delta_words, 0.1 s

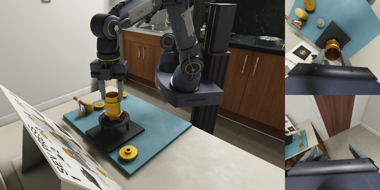R -55 167 1292, -73 57 -37, -39 10 92, 110. L -104 298 553, 0 100 0, 99 0 -14, 49. Base. Camera 1248, 0 47 88, 100 0 0

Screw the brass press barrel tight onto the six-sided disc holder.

R right 0 tipaway 0 L right 1 cw 29 close 12 B500500500
